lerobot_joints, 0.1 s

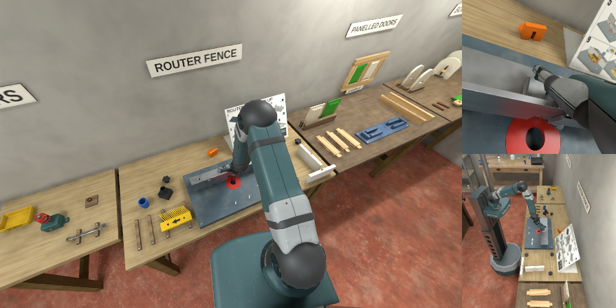R joints -6 57 112 -12 21, 529 73 49, -23 20 -95, 94 -20 -27, 0, tips 65 96 79, 22 49 87, 5 45 82. Torso joints 830. Base. Camera 12 160 926, 62 -11 -78, -17 -99 0
{"j1.pos": -5.7, "j2.pos": 57.1, "j3.pos": 112.0, "j4.pos": -11.9, "j5.pos": 21.2, "grip.pos": 0, "thumb_x.pos": 64.6, "thumb_y.pos": 95.7, "thumb_z.pos": 79.4, "index_x.pos": 21.7, "index_y.pos": 49.0, "index_z.pos": 86.9, "middle_x.pos": 4.9, "middle_y.pos": 44.5, "middle_z.pos": 81.7, "t1.pos": 830.1, "forward.pos": 0.0, "left.pos": 0.0, "turn_left.pos": 0.0}

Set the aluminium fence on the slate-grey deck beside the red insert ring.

{"j1.pos": -5.8, "j2.pos": 57.7, "j3.pos": 111.4, "j4.pos": -11.2, "j5.pos": 21.6, "grip.pos": 0, "thumb_x.pos": 64.4, "thumb_y.pos": 95.4, "thumb_z.pos": 79.3, "index_x.pos": 21.8, "index_y.pos": 47.5, "index_z.pos": 82.0, "middle_x.pos": 4.7, "middle_y.pos": 45.7, "middle_z.pos": 75.4, "t1.pos": 829.6, "forward.pos": 0.1, "left.pos": 0.0, "turn_left.pos": 0.0}
